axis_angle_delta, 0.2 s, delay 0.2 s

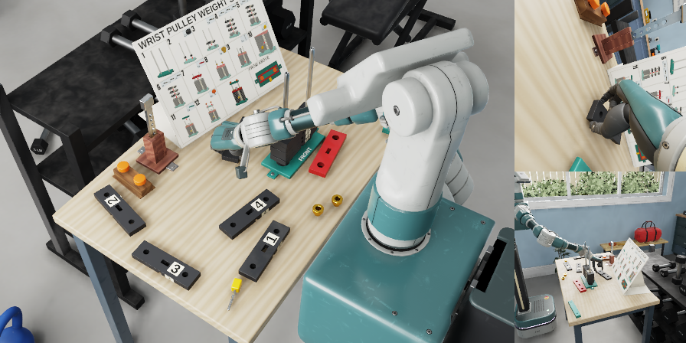R 593 -403 16, 10 -41 -91, 97 25 -1, 25, tips 15 19 124, 14 73 125, 6 44 64, -10 41 57, -21 41 52. Base. Camera -32 424 1108, 37 -56 -75, -84 -55 0

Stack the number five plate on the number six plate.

position: -0.1 0.8 0.4; rotation: 0.06 -0.83 -0.55 0.1; gripper: 1.0; thumb: 0.3 3.2 -1.0; index: 0.5 -3.2 -1.1; middle: 0.0 0.1 -0.2; ring: -0.1 0.3 -0.1; little: 0.0 0.2 -0.2
base: 0.0 0.0 0.0
